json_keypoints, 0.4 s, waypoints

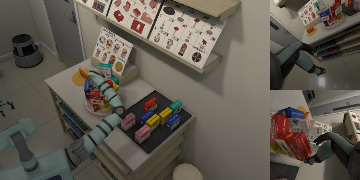R 545 -547 345, 0 -55 -84, 100 -2 1, 60, tips 13 3 105, 17 75 106, 3 76 106. L 613 109 255, -14 -12 -98, -65 76 0, 61, tips 12 -3 104, 18 -76 105, 3 -76 105. Base. Camera -643 -211 1417, 65 -31 -69, -43 -90 1
{"right": {"points": [545.9, -481.1, 445.9, 505.4, -545.9, 345.0, 585.5, -547.5, 345.7], "thumb": [12.6, 2.8, 104.7], "index": [17.5, 75.4, 105.6], "middle": [3.3, 75.8, 105.9]}, "left": {"points": [630.5, 123.2, 373.3, 587.0, 139.1, 255.5, 639.5, 78.0, 255.4], "thumb": [12.3, -2.6, 104.2], "index": [18.1, -75.7, 104.9], "middle": [2.9, -75.9, 105.0]}, "base": [0.0, 0.0, 0.000]}

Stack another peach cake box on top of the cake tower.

{"right": {"points": [545.9, -480.7, 452.0, 504.8, -545.4, 351.3, 585.5, -547.0, 351.7], "thumb": [12.7, 2.4, 104.7], "index": [17.4, 75.4, 105.6], "middle": [3.4, 76.0, 105.9]}, "left": {"points": [587.4, 81.7, 429.8, 552.3, 113.4, 312.3, 575.3, 36.0, 312.3], "thumb": [12.4, -1.8, 104.0], "index": [18.1, -76.1, 104.9], "middle": [3.0, -76.3, 105.0]}}
